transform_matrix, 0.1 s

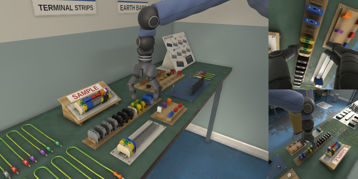R 686 -311 78, -1 1 -100, -96 -29 0, 80, tips 0 -52 177, 15 50 178, -15 50 178. Camera 203 308 473, 60 -68 -41, -75 -66 1
matrix: 0.290 -0.957 -0.005 0.686 -0.957 -0.290 0.009 -0.311 -0.011 0.002 -1.000 0.078; gripper: 0.080; thumb: 0.000 -0.052 0.177; index: 0.015 0.050 0.178; middle: -0.015 0.050 0.178

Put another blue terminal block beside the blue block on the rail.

matrix: 0.296 -0.955 -0.007 0.702 -0.955 -0.296 0.001 -0.359 -0.003 0.007 -1.000 0.077; index: 0.015 0.051 0.178
